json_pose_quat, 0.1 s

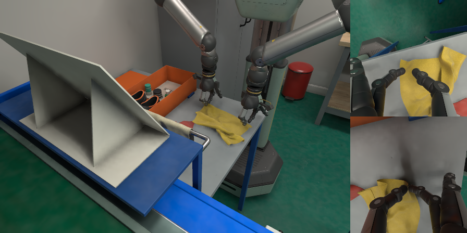R 412 -104 37, 1 0 -100, -99 10 -1, 0, tips 0 -11 143, 23 84 143, 0 7 145, -23 87 141. L 446 120 37, 4 -2 -100, 94 -33 4, 13, tips 0 16 145, 23 -100 131, 0 -15 147, -23 -103 129. Base. Camera 1274 372 711, -62 -49 -61, -59 80 -5
{"right": {"position": [0.412, -0.104, 0.037], "rotation": [0.001, -0.670, 0.742, -0.003], "gripper": 0.000, "thumb": [0.000, -0.011, 0.143], "index": [0.023, 0.084, 0.143], "middle": [0.000, 0.007, 0.145], "ring": [-0.023, 0.087, 0.141]}, "left": {"position": [0.446, 0.120, 0.037], "rotation": [0.020, 0.815, 0.579, 0.008], "gripper": 0.013, "thumb": [0.000, 0.016, 0.145], "index": [0.023, -0.100, 0.131], "middle": [0.000, -0.015, 0.147], "ring": [-0.023, -0.103, 0.129]}, "base": [0.000, 0.000, 0.000]}

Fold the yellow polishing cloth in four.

{"right": {"thumb": [0.000, -0.007, 0.142], "index": [0.023, 0.089, 0.139], "middle": [0.000, -0.001, 0.141], "ring": [-0.023, 0.090, 0.139]}, "left": {"position": [0.446, 0.120, 0.031], "gripper": 0.028, "thumb": [0.000, 0.025, 0.145], "index": [0.023, -0.104, 0.128], "middle": [0.000, -0.023, 0.147]}}
